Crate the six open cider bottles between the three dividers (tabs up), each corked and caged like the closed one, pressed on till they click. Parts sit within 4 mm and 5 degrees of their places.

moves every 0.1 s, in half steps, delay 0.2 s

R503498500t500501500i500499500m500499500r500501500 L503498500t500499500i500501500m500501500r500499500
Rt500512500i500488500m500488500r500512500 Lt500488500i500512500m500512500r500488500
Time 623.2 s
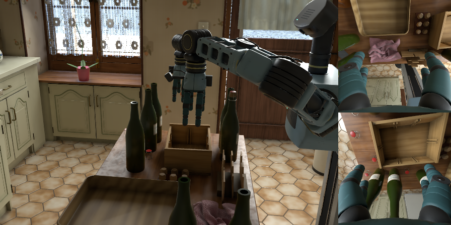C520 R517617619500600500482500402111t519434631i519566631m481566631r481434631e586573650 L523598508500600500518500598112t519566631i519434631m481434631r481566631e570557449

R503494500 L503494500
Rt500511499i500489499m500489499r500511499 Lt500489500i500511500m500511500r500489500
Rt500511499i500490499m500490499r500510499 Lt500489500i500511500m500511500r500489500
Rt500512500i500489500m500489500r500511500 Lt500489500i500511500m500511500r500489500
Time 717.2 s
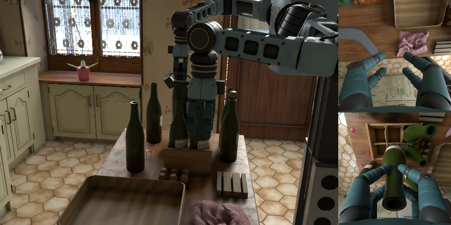C520 R516594604498600500492500400011t520486630i519514631m481505629r481494629e568524660 L523587452500600500521500598033t518524631i519476631m481475631r481525631e594538423

R503592500i502466477m503480488r503519489e485536487
R503590500i502465477m503480488r503519489e487536488
R504578501i502465477m503480488r503519489e488530489
R504558501t499520490i500468480m500475482r500524484e490526490 Le498496499
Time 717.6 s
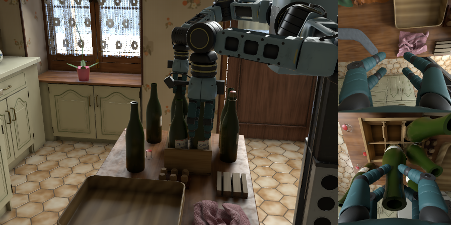C520 R515610604497600500492500400011t519486630i519514631m481506629r481494629e566530659 L523587452500600500521500598033t518524631i519476631m481475631r481525631e594538423

R504540501e495518494
R504524498e496512495
R506516499e496510495
R503506500e496508495
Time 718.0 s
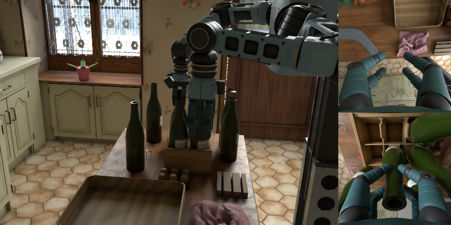C520 R515622604497600500492500400011t520486630i519514631m481505629r481494629e564535657 L523587452500600500521500598033t518524631i519476631m481475631r481525631e594538423

Re500500500
hold
hold
hold
R503500500499500502500t499515493i500474486m500481488r500518489
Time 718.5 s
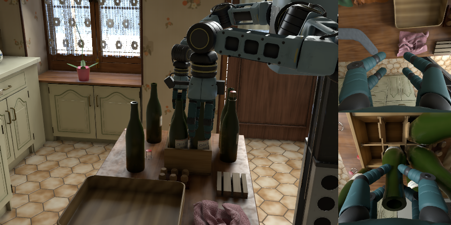C520 R515624604497600500492500400011t520486630i519514631m481505629r481494628e564537656 L523587452500600500521500598033t518524631i519476631m481475631r481525631e594537423

Rt500505498i500491497m500493497r500506497
R504500501t500499500i500501500m500501500r500499500
Rt500497500i500503500m500503500r500497500
Rt499495500i500504500m500505500r500496500
Rt499489500i500509499m500518501r500485501
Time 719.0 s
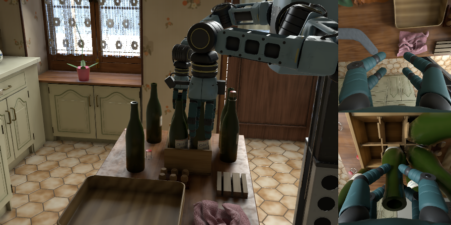C520 R515624604496600500492499400014t521485630i519515631m481506629r481492629e564537656 L523587452500600500521500598033t518524631i519476631m481475631r481525631e594537423

Rt498488501i500509500m500521502r500481502
Rt498492501m500515502r500485502
Rt499500501i500502500m500505501r500494501
Rt500503500r500500501
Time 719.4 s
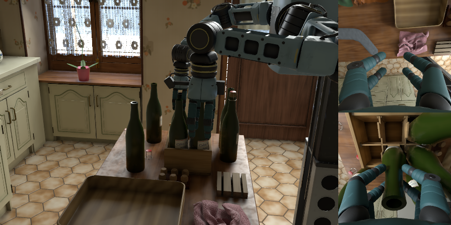C520 R515624604496600500492499400032t520475630i519523631m481520630r481481630e564537656 L523587452500600500521500598033t518524631i519476631m481475631r481525631e594537423

Ri500499500
Rt500502500r500501500
hold
hold
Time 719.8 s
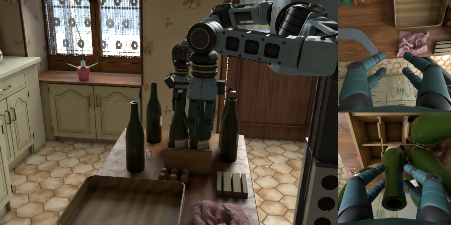C520 R515624604496600500492499400033t519475631i519525631m481525631r481476631e564537656 L523587452500600500521500598033t518524631i519476631m481475631r481525631e594537423

R502476501
R502452501
R502424501
R503410502e509458511
R500408507
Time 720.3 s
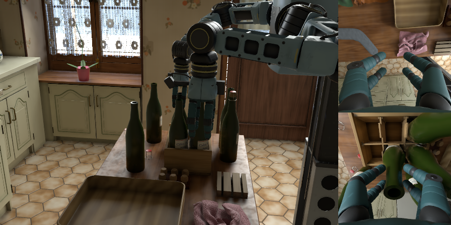C520 R515619604496600500492499400033t519476631i519525631m481525631r481476631e565536657 L523587452500600500521500598033t518524631i519476631m481475631r481525631e594537423

R495420514
R483438534501498498500
R469456557
R456474582500498497500
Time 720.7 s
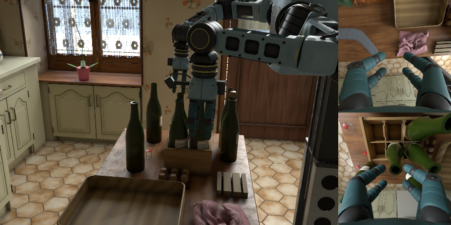C520 R514604606496600499492499400033t519476631i519525631m481525631r481476631e567529660 L523587452500600500521500598033t518524631i519476631m481475631r481525631e594537423

R447488598500498497500
R442498606500496497500
R441502607501496498500
R439504609501496498500e488504489
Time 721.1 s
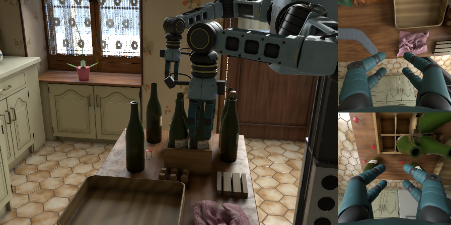C520 R505599622498600499494499400033t519476631i519525631m481525631r481476631e570528662 L523587452500600500521500598033t518524631i519476631m481475631r481525631e594537423

R441506607e480502483
R445508598503498500500e472510477
R452514588503498500500e471516472
R466526564
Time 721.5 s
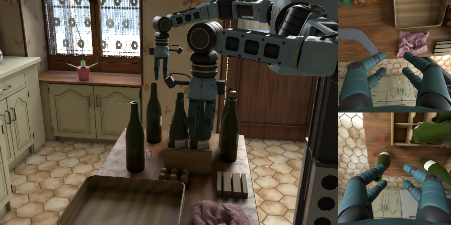C520 R495600639500600499496499400033t519476631i519525631m481525631r481476631e568528660 L523587452500600500521500598033t518524631i519476631m481475631r481525631e594538423

R478530541502498501500
R490524520
hold
hold
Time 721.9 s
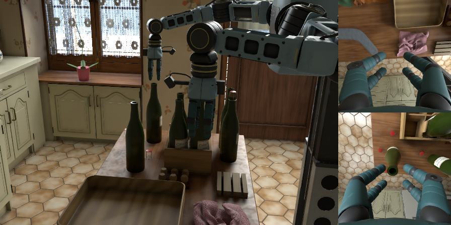C520 R488604650500600499497499400033t519476631i519525631m481525631r481476631e563532656 L523587452500600500521500598033t518524631i519476631m481475631r481525631e594538423

hold
R502522501
R499548502
R499574502
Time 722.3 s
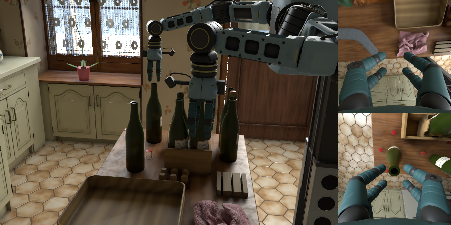C520 R488606650500600500497500400033t519476631i519525631m481525631r481476631e563533656 L523587452500600500521500598033t518524631i519476631m481475631r481525631e594538423

R500586500
R503580500
R504564501
R504542501
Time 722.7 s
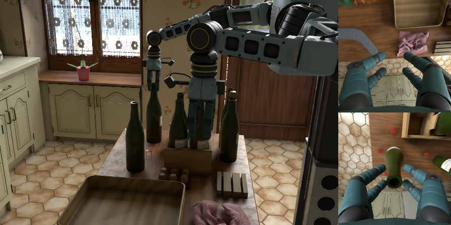C520 R487619650500600499497499400033t519476631i519525631m481525631r481476631e561538653 L523587452500600500521500598033t518524631i519476631m481475631r481525631e594538423

R504528501
R503514500
hold
R502500501
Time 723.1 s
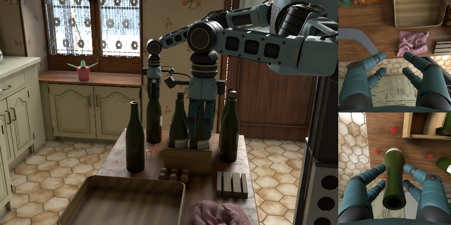C520 R488627650500600500497500400033t519476631i519525631m481525631r481476631e560544650 L523587452500600500521500598033t518524631i519476631m481475631r481525631e594538423

Rt500505500i500495500m500495500r500505500
hold
Rt500505500i500495500m500495500r500505500
Rt500505500i500495500m500495500r500505500
Rt500505500i500495500m500495500r500505500
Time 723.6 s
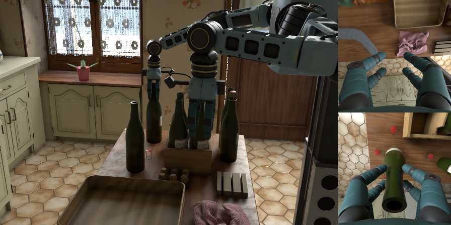C520 R487627650500600500497500400026t519479631i519522631m481522631r481479631e559544650 L523587452500600500521500598033t518524631i519476631m481475631r481525631e594538423

Rt500505500i500495500m500495500r500505500
Rt500501500i500495500m500495500r500502500
Rt500499500i500495500m500499500r500499500
Rt500505498i500494498m500493498r500507498
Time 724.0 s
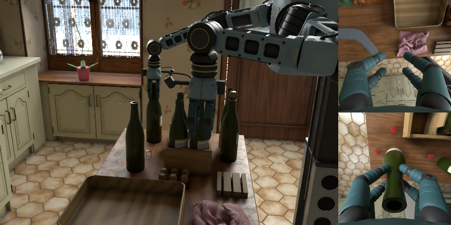C520 R488627651500600500497500400015t519484631i519516631m481517631r481483631e559544650 L523587452500600500521500598033t518524631i519476631m481475631r481525631e594538423

Rt500514494i500482491m500481491r500520491
Rt500518492i500476487m500475487r500526487
Ri500478488r500524488
Rm500479489
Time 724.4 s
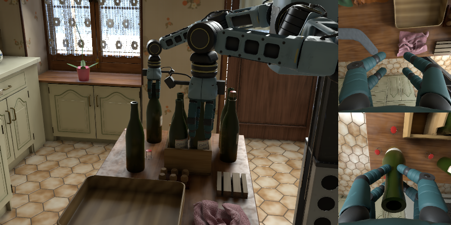C520 R488627651500600500497500400008t519487630i519512630m481512630r481486630e559544650 L523587452500600500521500598033t518524631i519476631m481475631r481525631e594538423

Ri500478488
Rt499515494i500477488m500478489r500524488
Rt499515493i500477487m500478488r500524487
Rt499516492i500475486m500476486r500526486
Rt499518491i500472483m500473484r500529484
R503496500t499519490i500470481m500471482r500531482
R503484500
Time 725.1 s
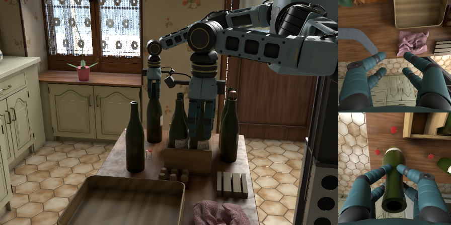C520 R488627651500600500497500400007t520488629i519512630m481511630r481487630e559544650 L523587452500600500521500598033t518524631i519476631m481475631r481525631e594538423

R503468500t498519490e501478508
R503442500i500471482
R507418497
R513390495
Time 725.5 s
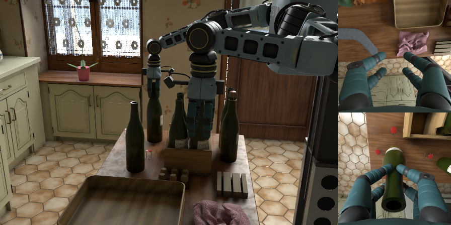C520 R487625651500600500497500400004t521490629i519511630m481510630r481488630e560543650 L522587453500600500521500598033t518524631i519476631m481475631r481525631e594538423

R520376492500502500500
R530372489e530442531 Le493498500
R540376485e536440533
R552390478
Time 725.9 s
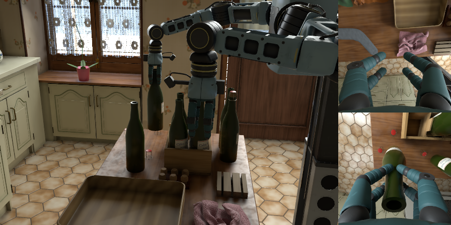C520 R489608650499600500496500400004t521490629i519511630m481510630r481488630e564534656 L523587453500600500521500598033t518524631i519476631m481475631r481525631e594538423

R563404474500502500500
R578426470
R589442465
R602462460500502497500
